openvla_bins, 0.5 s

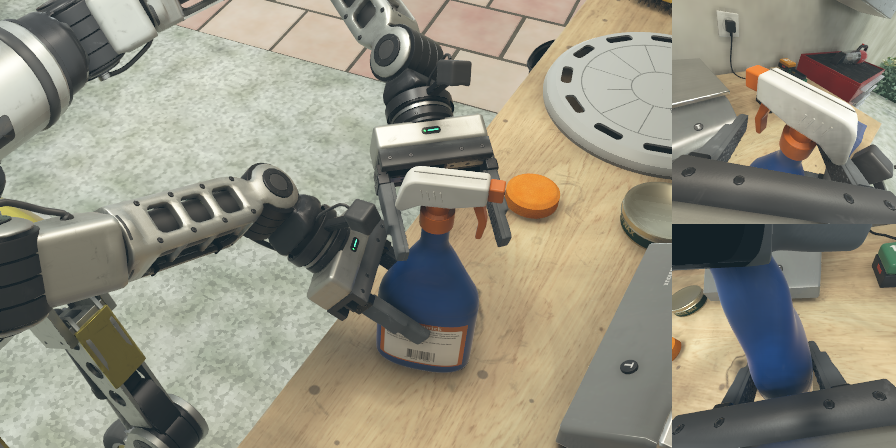R 91 90 897, 80 54 26, -25 69 -68, 56. L 110 14 798, 17 90 -41, -98 13 -12, 88. Camera 778, -1 -70 -71

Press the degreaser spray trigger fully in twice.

128 128 128 128 128 128 110 128 129 127 128 128 128 124
